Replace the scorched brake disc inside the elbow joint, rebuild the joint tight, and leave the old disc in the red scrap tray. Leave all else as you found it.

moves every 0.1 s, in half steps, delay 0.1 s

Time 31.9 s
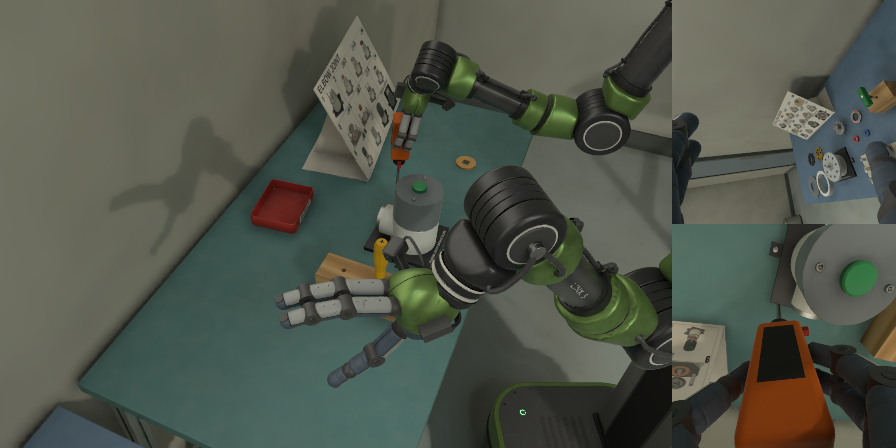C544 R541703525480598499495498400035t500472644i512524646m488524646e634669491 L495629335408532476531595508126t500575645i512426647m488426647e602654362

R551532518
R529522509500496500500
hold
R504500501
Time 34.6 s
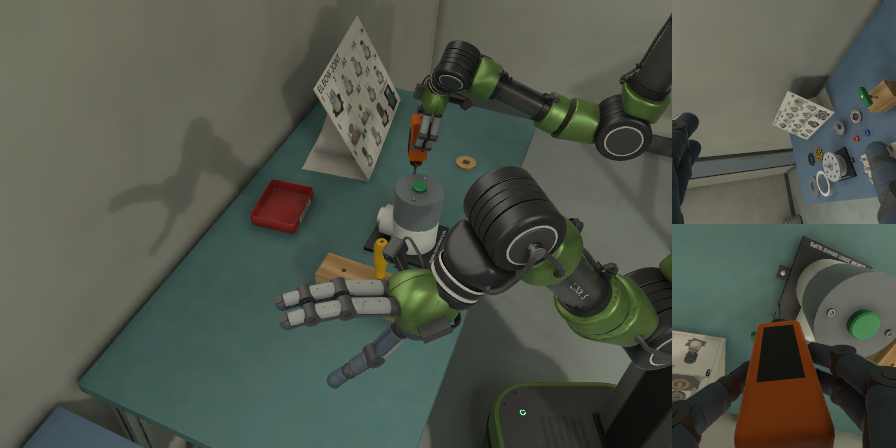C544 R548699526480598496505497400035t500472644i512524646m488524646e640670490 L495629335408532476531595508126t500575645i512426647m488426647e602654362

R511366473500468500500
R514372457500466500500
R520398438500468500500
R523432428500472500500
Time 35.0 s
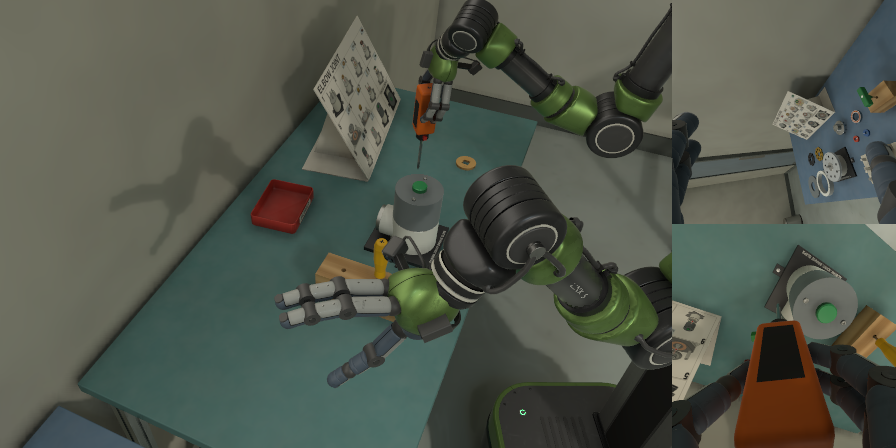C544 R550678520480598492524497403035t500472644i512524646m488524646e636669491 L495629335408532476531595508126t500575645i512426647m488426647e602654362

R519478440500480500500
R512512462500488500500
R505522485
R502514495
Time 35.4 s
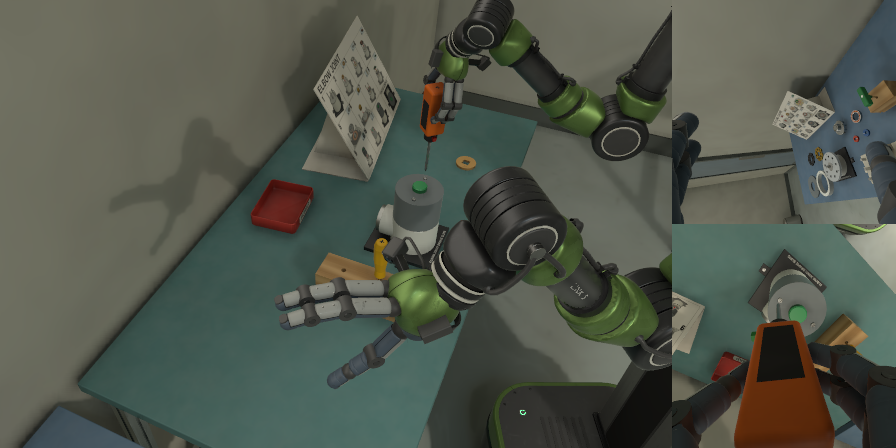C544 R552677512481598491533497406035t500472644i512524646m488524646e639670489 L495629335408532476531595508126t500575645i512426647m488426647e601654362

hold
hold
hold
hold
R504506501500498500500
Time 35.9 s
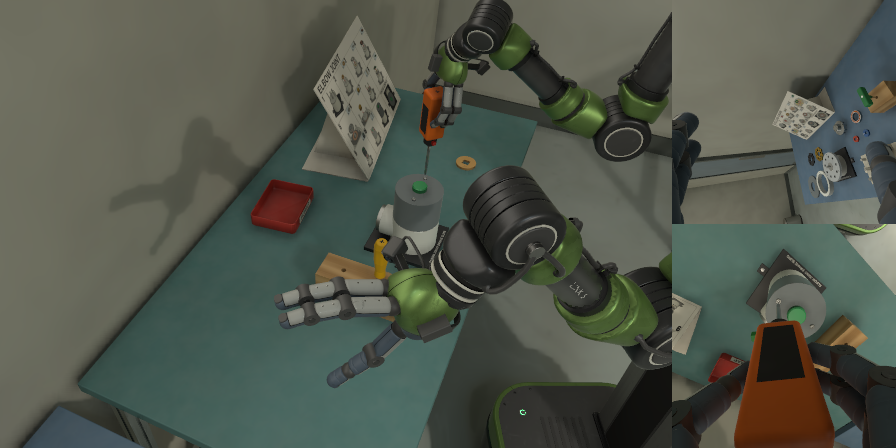C544 R551678512481598491533497406035t500472644i512524646m488524646e639670489 L495629335408532476531595508126t500575645i512426647m488426647e601654362

R504516501
R503522501
R503522501
R503514501t500535485i500468485
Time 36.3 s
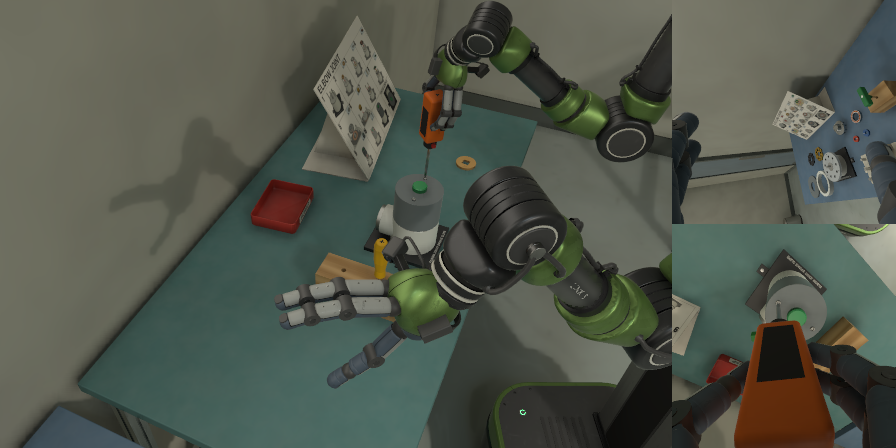C544 R551680512481598490534497406035t500472644i512524646m488524646e641670489 L495629335408532476531595508126t500575645i512426647m488426647e601654362

R504514501499500498500
hold
hold
R501512502
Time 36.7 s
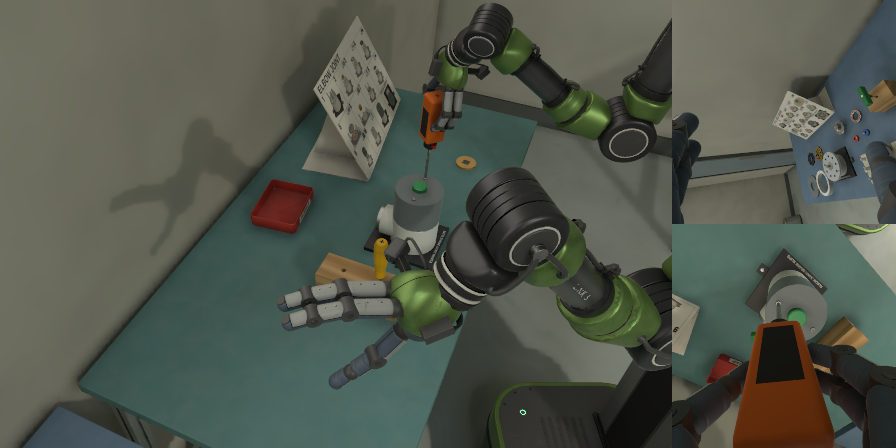C544 R552680512481598490533497406035t500472644i512524646m488524646e641670489 L495629334408532476531595508126t500575645i512426647m488426647e601654362

hold
hold
hold
hold
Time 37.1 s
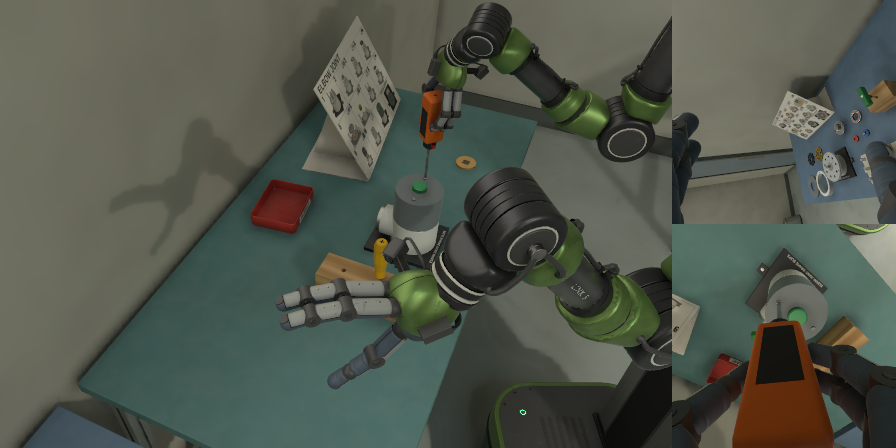C544 R551680512481598490533497406035t500472644i512524646m488524646e640670489 L495629334408532476531595508126t500575645i512426647m488426647e601654362

hold
hold
hold
hold
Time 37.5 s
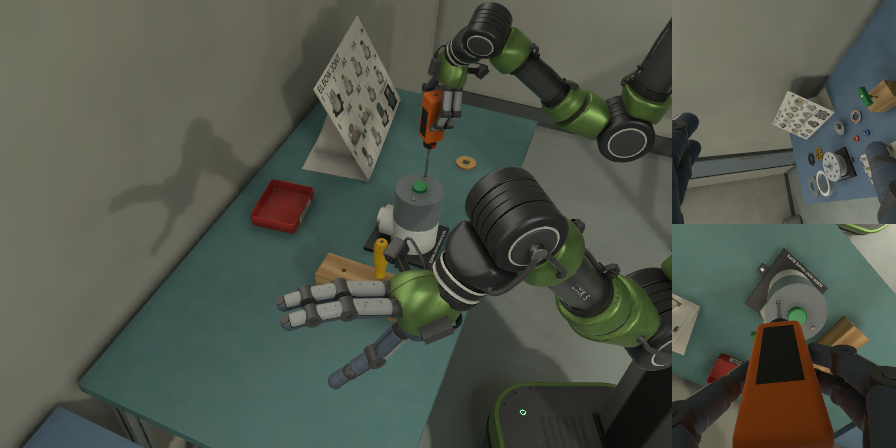C544 R551680512481598490533497406035t500472644i512524646m488524646e640670489 L495629334408532476531595508126t500575645i512426647m488426647e601654362

R504514501
hold
hold
hold
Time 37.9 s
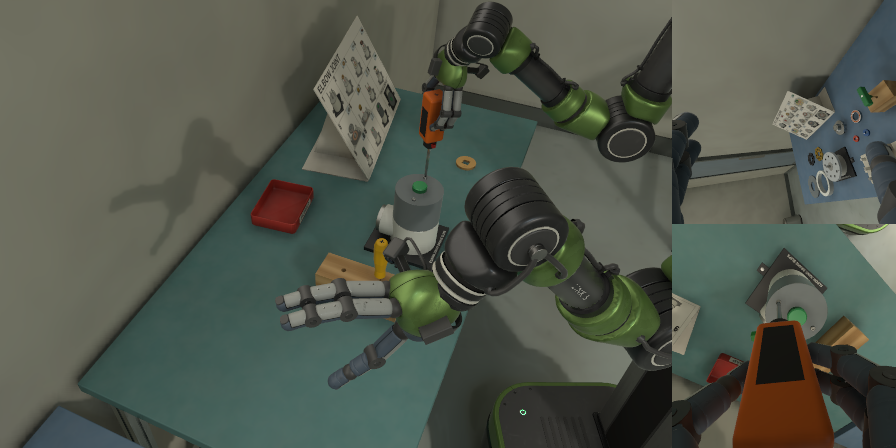C544 R551680512481598491533497406035t500472644i512524646m488524646e640670489 L495629334408532476531595508126t500575645i512426647m488426647e601654362

hold
Rt500537482i500470488m500470488
hold
R503514501
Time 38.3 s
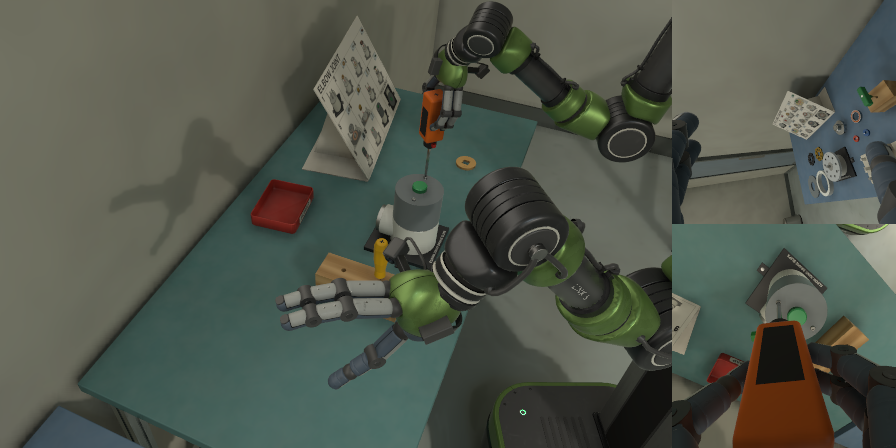C544 R551680512481598491533497406035t500472644i512524646m488524646e640670489 L495629334408532476530595508126t500575645i512426647m488426647e601654362

hold
hold
hold
hold
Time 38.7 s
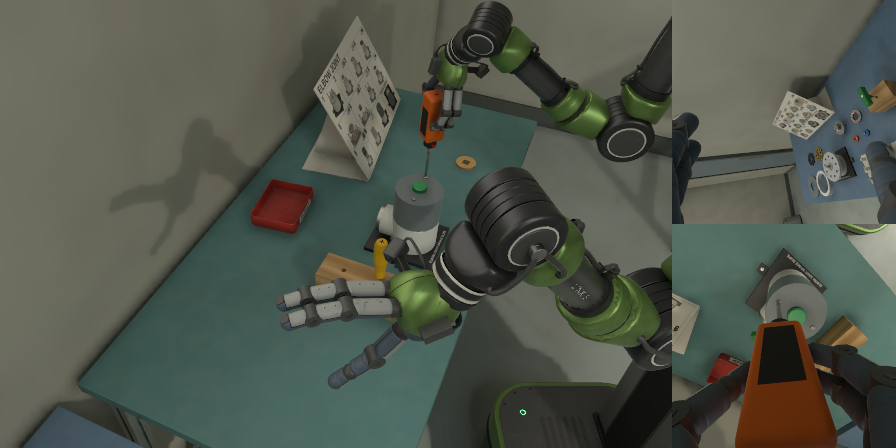C544 R551680512481598490533497406035t500473644i512525646m488525646e640670489 L495629334408532476531595508126t500575645i512426647m488426647e601654362

hold
hold
hold
hold
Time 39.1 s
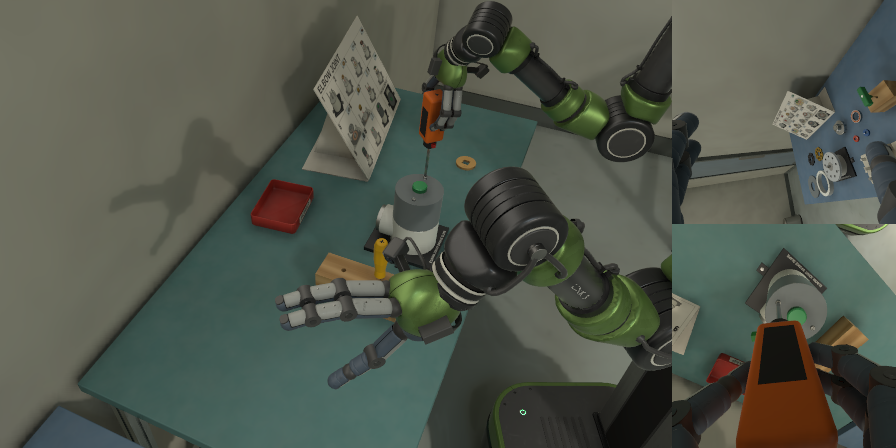C544 R551680512481598490533497406035t500473644i512525646m488525646e640670489 L495629334408532476531595508126t500575645i512426647m488426647e601654362

hold
hold
hold
hold
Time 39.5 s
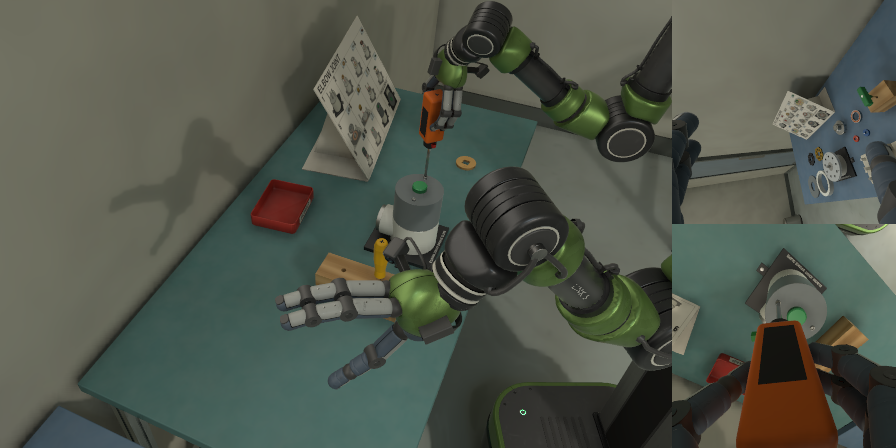C544 R551680512481598490533497406035t500473644i512525646m488525646e640670489 L495629334408532476531595508126t500575645i512426647m488426647e601654362

R504512501
hold
hold
hold
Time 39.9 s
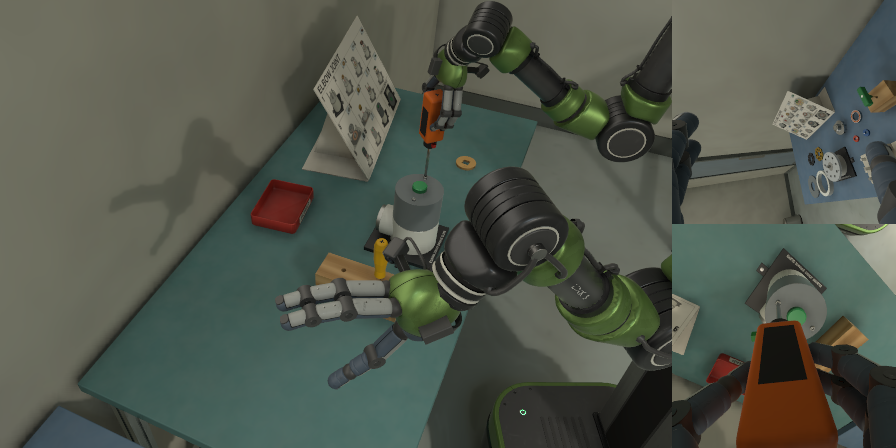C544 R551680512481598490533497406035t500473644i512525646m488525646e640670489 L495629334408532476531595508126t500575645i512426647m488426647e601654362

hold
hold
R503514503
hold
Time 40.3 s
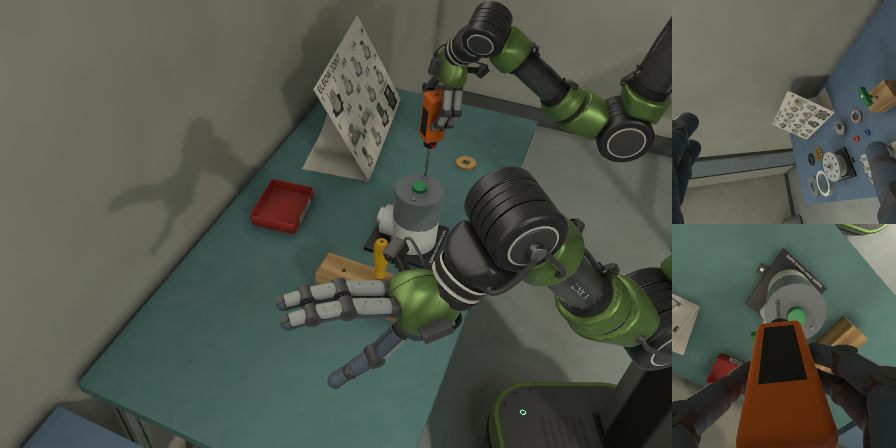C544 R551680512481598490534497406035t500473644i512525646m488525646e640670489 L495629334408532476531595508126t500575645i512426647m488426647e601654362

hold
hold
hold
R504498501
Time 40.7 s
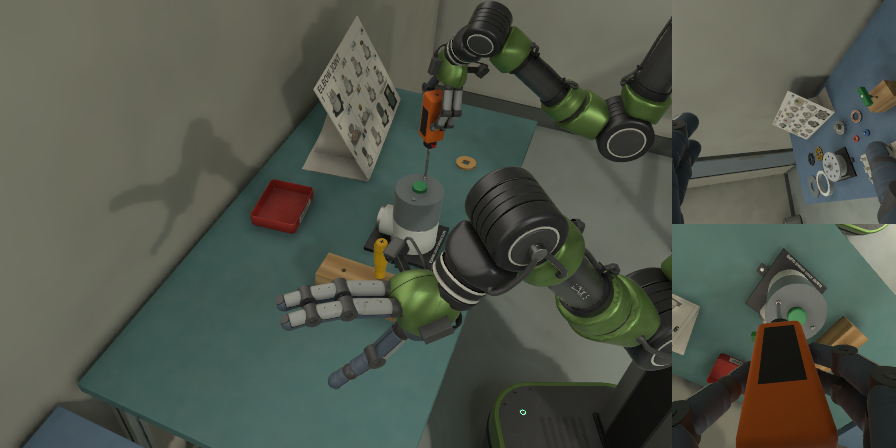C544 R551680512481598490533497406035t500473644i512525646m488525646e640670489 L495629334408532476531595508126t500575645i512426647m488426647e601654362

R504482499
R499458492
R493438479
R480446450
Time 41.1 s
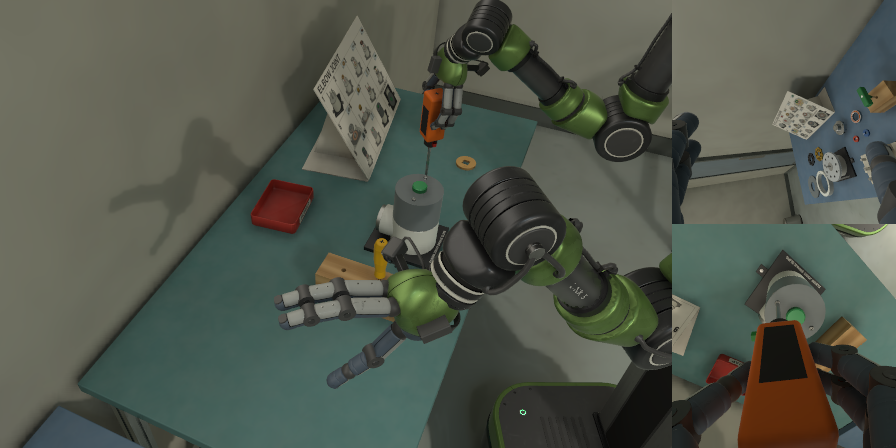C544 R551676511482598490534497406035t500473644i512525646m488525647e637670489 L494629335408532476531595508126t500575645i512426647m488426647e601654362

R470470424
R467500414
R470522422
R478534446498500501500
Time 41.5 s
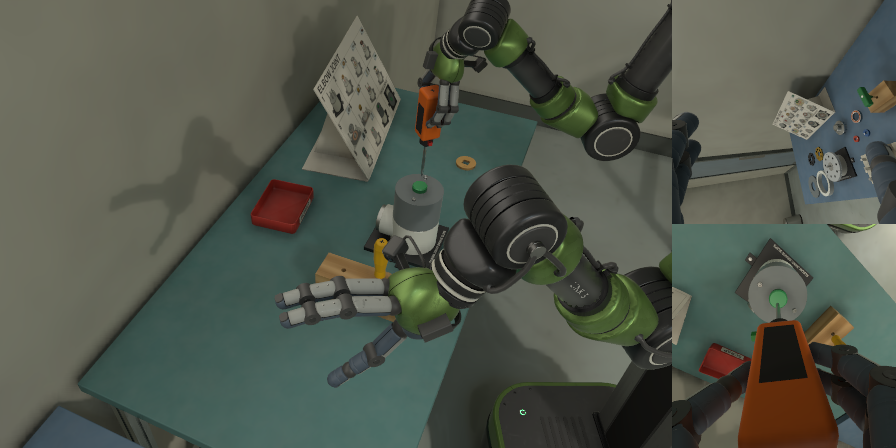C544 R546672499482598490534497406035t500473644i512525646m488525647e631668486 L495629335408532476531595508126t500575645i512426647m488426647e601654362

R489534470
R498522488
R501510497
hold
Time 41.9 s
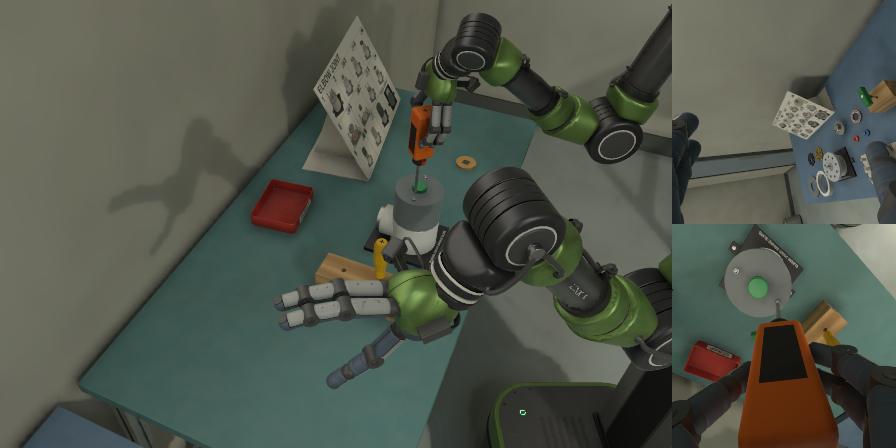C544 R543678493482598490533496406035t500473644i512525646m488525647e633669486 L495629335408532476531595508126t500575645i512426647m488426647e601654362

R503498501
hold
hold
R501498502
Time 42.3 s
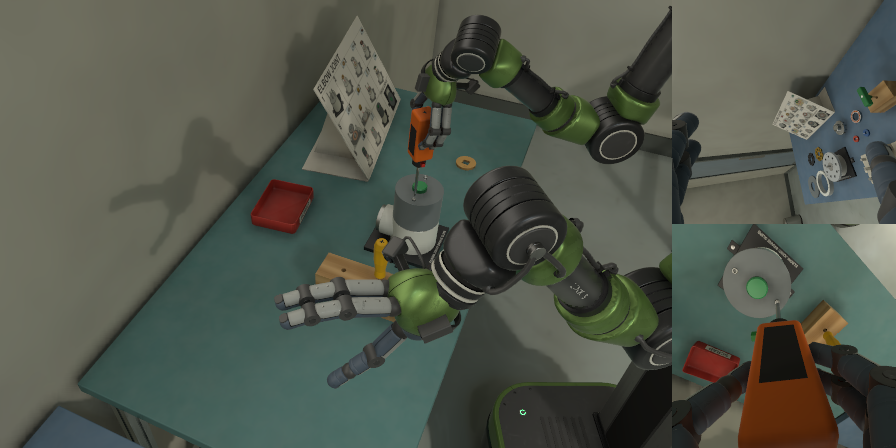C544 R543678493482598490533496406035t500473644i512525646m488525647e633669486 L495629335408532476531595508126t500575645i512426647m488426647e601654362

R501500504498500501500
R501508504
R503514503
R503520501
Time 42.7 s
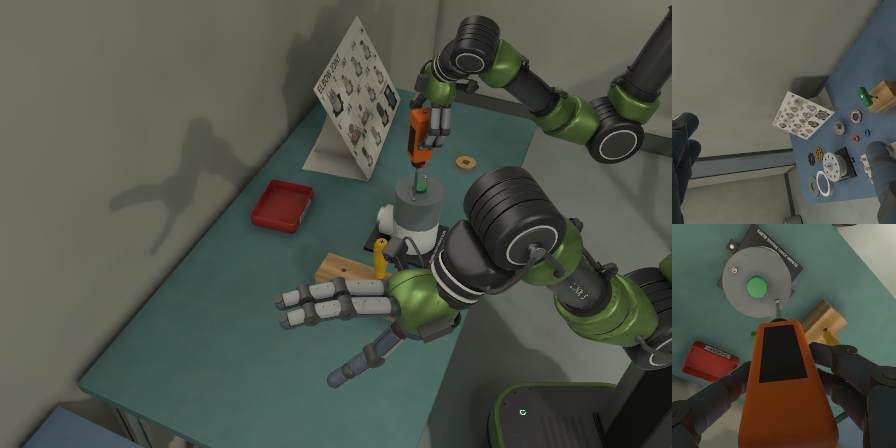C544 R543679494482598489534496406035t500473644i512525646m488525647e633669486 L495629335408532476531595508126t500575645i512426647m488426647e601654362

R503520501
hold
R504514501
hold
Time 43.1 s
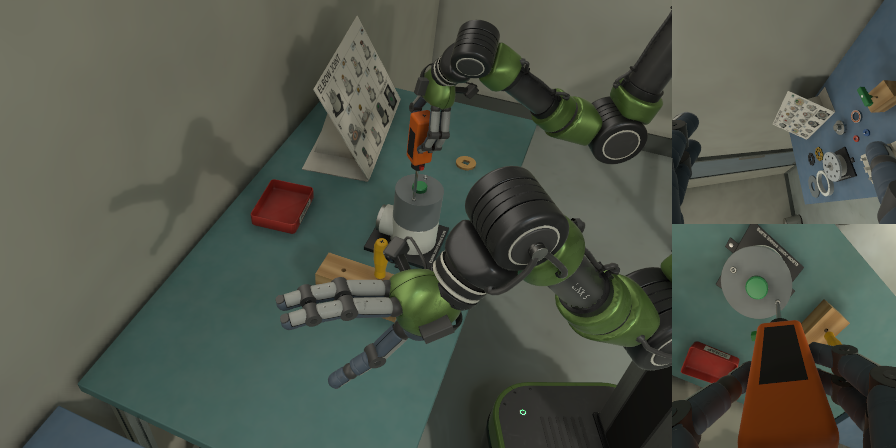C544 R543680494481598489533496406035t500473643i512525646m488525646e634669486 L495629334408532476530595508126t500575645i512426647m488426647e602654362

hold
R503512501
hold
hold
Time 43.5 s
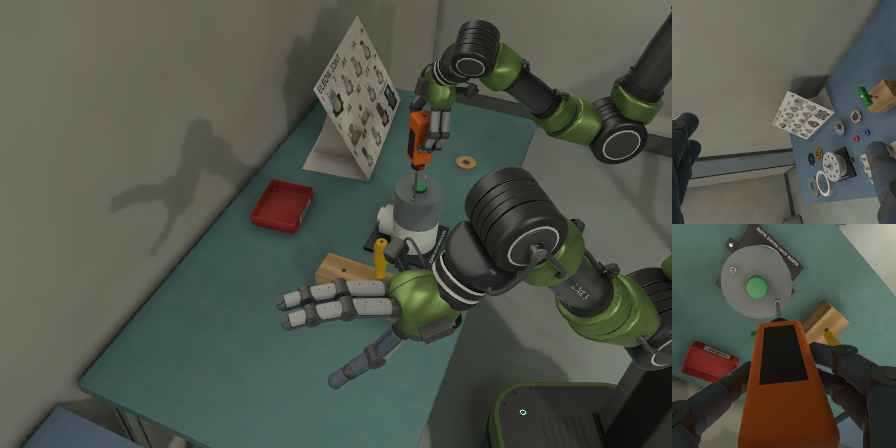C544 R543680494481598489533496406035t500473643i512525646m488525646e634669486 L495629334408532476531595508126t500575645i512426647m488426647e601654362

hold
hold
hold
hold
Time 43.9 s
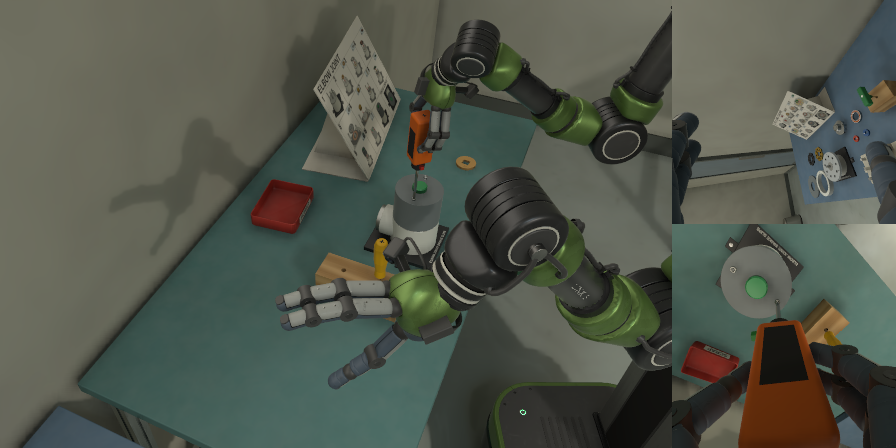C544 R543680494481597489533496406035t500473643i512525646m488525646e634669486 L495629334408532476531595508126t500575645i512426647m488426647e601654362

hold
hold
hold
R503514501
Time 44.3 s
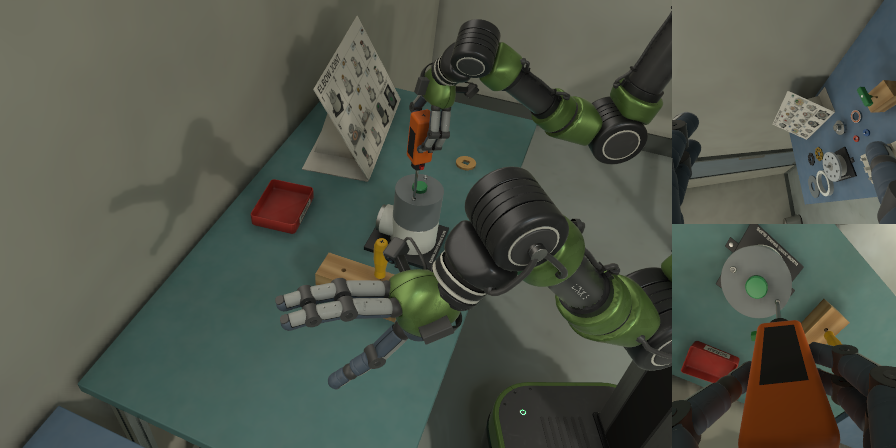C544 R543680494481597489533496406035t500473643i512525646m488525646e634669486 L495629334408532476531595508126t500575645i512426647m488426647e601654362

hold
Rt500535484i500468487m500468487
hold
hold
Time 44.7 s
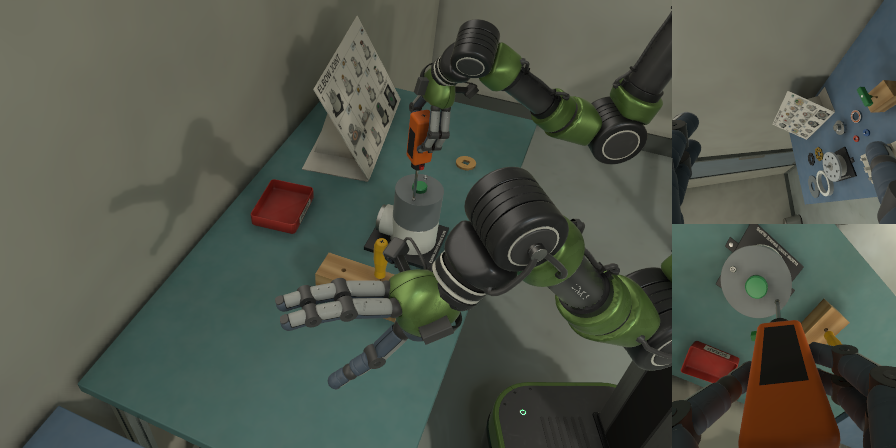C544 R543680494481598489533496406035t500473643i512525646m488525646e634669486 L495629334408532476531595508126t500575645i512426647m488426647e601654362

R505512502
hold
hold
hold
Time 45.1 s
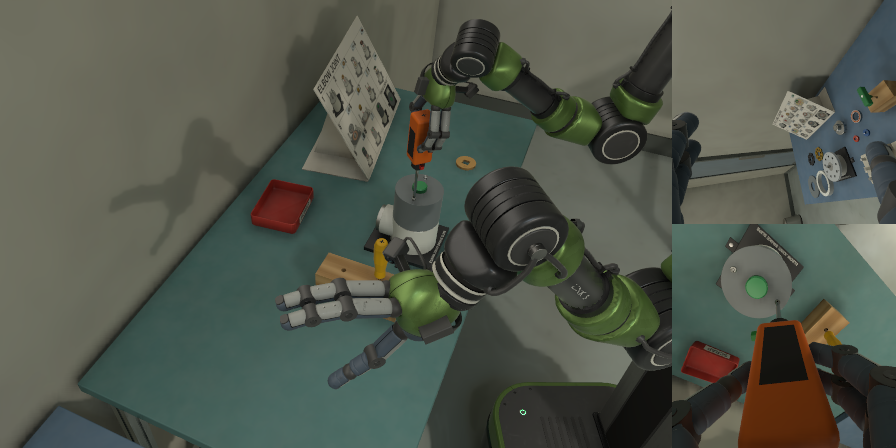C544 R543680494481598489533496406035t500473643i512525646m488525646e634669486 L495629334408532476531595508126t500575645i512426647m488426647e601654362

hold
hold
hold
R503514501
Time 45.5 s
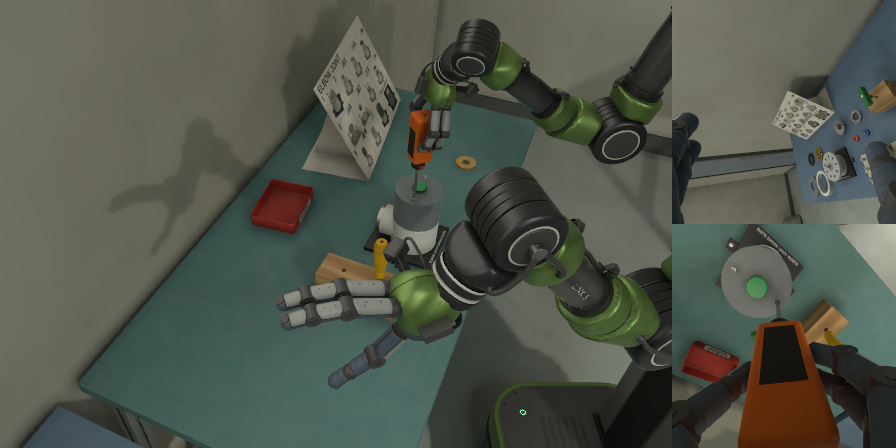C544 R543680494481597489533496406035t500473643i512525646m488525646e634669486 L495629334408532476530595508126t500575645i512426647m488426647e601654362

hold
R503514501
hold
hold
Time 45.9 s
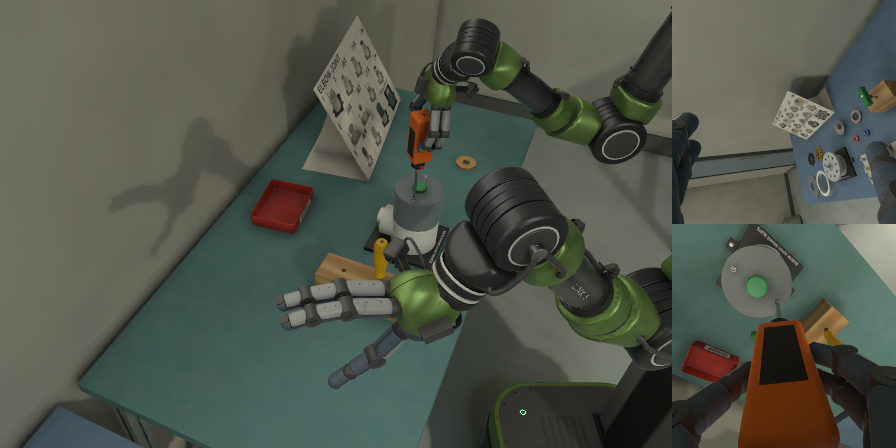C544 R543680494481597489533496406035t500473643i512525646m488525646e634669486 L495629334408532476531595508126t500575645i512426647m488426647e601654362

hold
hold
hold
hold
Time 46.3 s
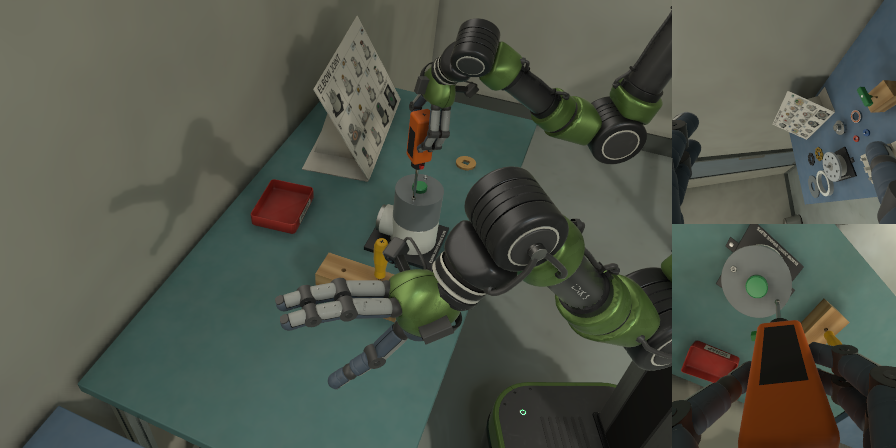C544 R543680494481598489533496406035t500473643i512525646m488525646e634669486 L495629334408532476531595508126t500575645i512426647m488426647e601654362

hold
hold
hold
R504494501
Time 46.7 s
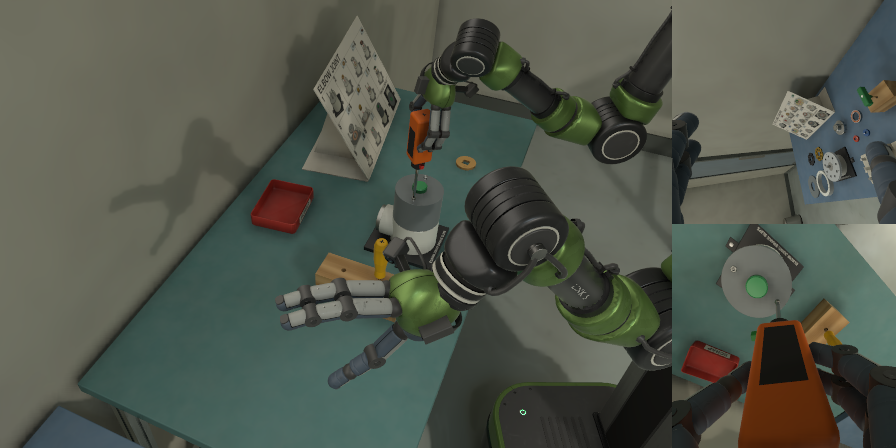C544 R543680494481598489533496406035t500473643i512525646m488525646e634669486 L495629334408532476531595508126t500575645i512426647m488426647e601654362

R501474502
R487446505500508500500
R467424510500516500500
R436438512500524500500
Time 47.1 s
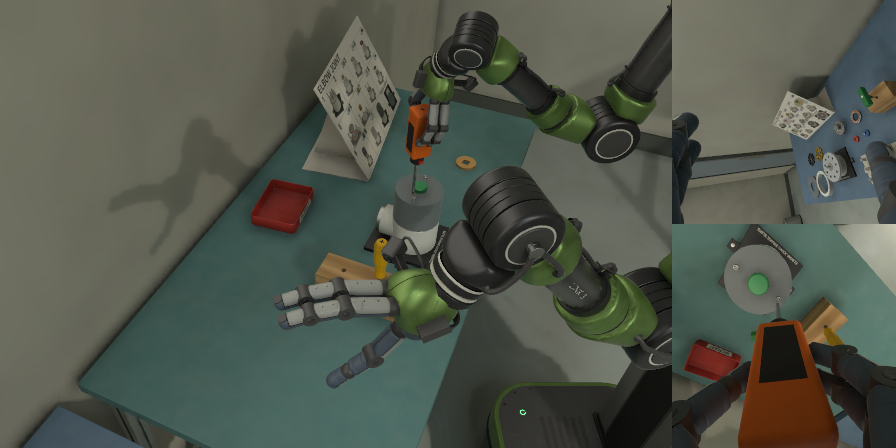C544 R540673494481598490530496405035t500473644i512525646m488525647e627667486 L494629335408532476531595508126t500575645i512426647m488426647e601654362

R407468512500530500500
R387506505500536500500
R383532493501540502500
R392552473501542502500
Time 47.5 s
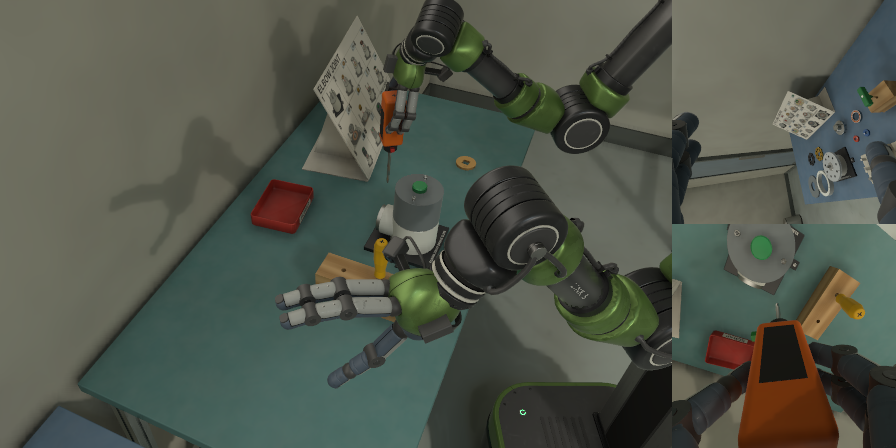C544 R523672495480598493510495401035t500473644i512525646m488525647e610660485 L495629335408532476531595508126t500575645i512426647m488426647e601654362

R407564455501544502500
R428572430501542502500
R448576415501542502500
R465576402501542502500
